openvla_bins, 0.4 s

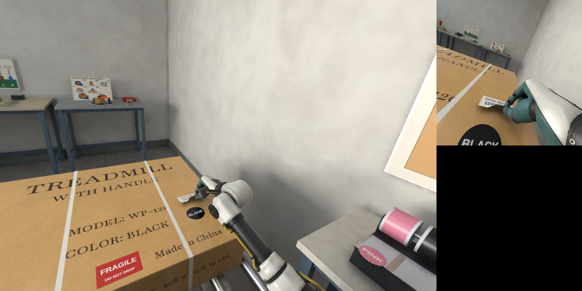R -80 192 764, -52 64 56, -24 -75 62, 0, tips 15 42 124, 17 53 125, 7 44 64, -10 42 57, -22 42 52. Base. Head -42 16. Camera 526, 8 -93 -37

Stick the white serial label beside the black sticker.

127 129 130 81 134 101 0 128 128 128 128 128 128 128 128 128 128 128 128 128 128 128 128 128 128 128 128
